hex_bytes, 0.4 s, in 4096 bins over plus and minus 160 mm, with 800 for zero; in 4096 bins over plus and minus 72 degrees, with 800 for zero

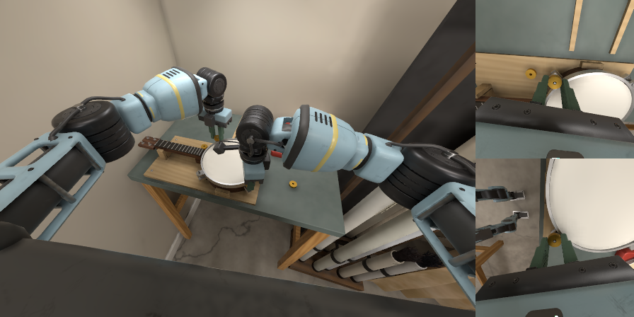R 37 427 280, 0 100 0, -5 0 100, 25. L -80 428 491, -1 100 -1, 90 0 -43, 25. Base. Camera 501, 0 75 66, 100 0 0

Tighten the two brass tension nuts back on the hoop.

8057FF800804806833FF88037FD800802802831FFF800800800
